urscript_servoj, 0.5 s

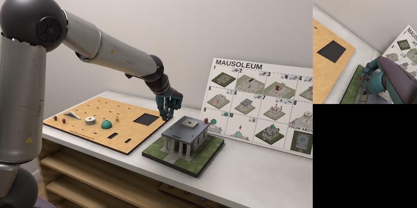R joints 40 18 32 99 -8 27 -4, 582 -90 98, 2 0 -100, 100 -5 2, 5, tips 15 37 124, 23 57 126, 6 56 125, -10 43 56, -22 42 51. Torso joints 521. Base. Camera -121 -458 486, 79 46 -40, 50 -86 0
servoj([0.6917, 0.3215, 0.5500, 1.7272, -0.1375, 0.4761, -0.0683])
rq_move(243)
set_thumb([0.015, 0.037, 0.124])
set_index([0.023, 0.057, 0.126])
set_middle([0.006, 0.056, 0.125])
set_ring([-0.010, 0.043, 0.056])
set_little([-0.022, 0.042, 0.051])
set_torso([0.521])
set_base([0.000, 0.000, 0.0000])

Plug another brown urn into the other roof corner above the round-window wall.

servoj([0.7030, 0.4702, 0.5316, 1.4635, -0.1498, 0.6021, -0.1472])
rq_move(255)
set_thumb([0.016, 0.046, 0.121])
set_index([0.023, 0.050, 0.123])
set_middle([0.006, 0.051, 0.122])
set_little([-0.021, 0.041, 0.052])
set_base([0.000, 0.000, -0.0001])
